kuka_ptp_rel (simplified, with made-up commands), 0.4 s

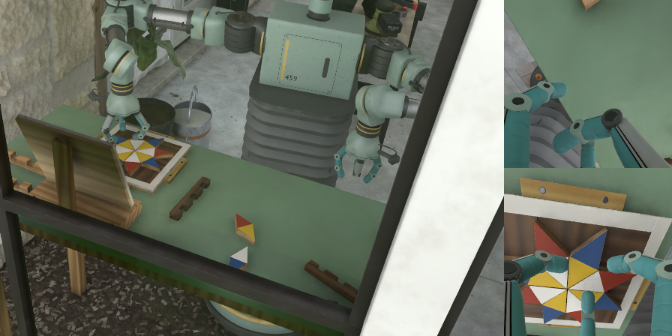R joints 77 94 -84 120 -122 101 27, 293 -482 46, -1 3 -100, -85 53 2, 50, tips 0 -33 134, 29 17 134, -28 16 134. L joints 92 44 -86 128 -123 114 45, 369 178 109, 0 0 -100, 100 -2 0, 54, tips 0 -29 102, 33 -19 146, -33 -19 146. Torso joints 305. Base. Camera 1629 25 989, -81 -8 -58, -18 98 12

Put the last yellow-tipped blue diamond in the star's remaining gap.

R: PTP_REL {A1 0.91, A2 0.45, A3 2.03, A4 0.15, A5 -0.09, A6 3.47, A7 -1.91}
R: GRIP(89.8)
R: SET_thumb({thumb_x 0.0, thumb_y -22.6, thumb_z 12.8})
R: SET_index({index_x 20.7, index_y 11.7, index_z 12.2})
R: SET_middle({middle_x -20.5, middle_y 11.4, middle_z 11.7})
L: GRIP(73.3)
L: SET_thumb({thumb_x 0.0, thumb_y 75.2, thumb_z 44.2})
L: SET_index({index_x 9.9, index_y -5.4, index_z 0.1})
L: SET_middle({middle_x -9.1, middle_y -5.6, middle_z 0.1})
